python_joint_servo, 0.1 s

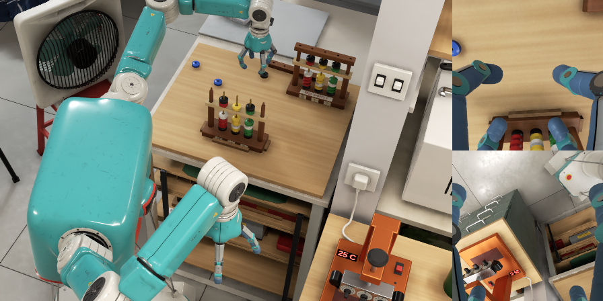R joints 147 78 -95 93 135 -115 -40, 349 -297 1197, 0 0 -100, 0 100 0, 126, tips 0 -73 123, 72 0 123, 0 72 123, -72 0 123. L joints 75 102 -68 90 -75 91 30, 413 566 919, -1 0 -100, 92 39 -1, 62, tips 0 38 123, 38 0 123, 0 -38 122, -37 0 123. Torso joints 313. Base. Camera 373 -1029 2349, -2 65 -76, 100 6 3
right.servo_j([2.561, 1.368, -1.660, 1.620, 2.354, -2.010, -0.696])
right.gripper.move(0.126)
right.move_thumb(0.000, -0.073, 0.123)
right.move_index(0.072, 0.000, 0.123)
right.move_middle(0.000, 0.072, 0.123)
right.move_ring(-0.072, 0.000, 0.123)
left.servo_j([1.307, 1.775, -1.181, 1.570, -1.303, 1.583, 0.518])
left.gripper.move(0.062)
left.move_thumb(0.000, 0.038, 0.123)
left.move_index(0.038, 0.000, 0.123)
left.move_middle(0.000, -0.038, 0.122)
left.move_ring(-0.037, 0.000, 0.123)
torso.move(0.313)
base.move(0.000, 0.000, 0.000)

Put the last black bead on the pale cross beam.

right.servo_j([2.560, 1.368, -1.660, 1.621, 2.354, -2.009, -0.696])
left.servo_j([1.256, 1.724, -1.232, 1.395, -1.315, 1.512, 0.348])
left.move_index(0.037, 0.000, 0.123)
left.move_middle(0.000, -0.037, 0.122)
left.move_ring(-0.038, 0.000, 0.123)
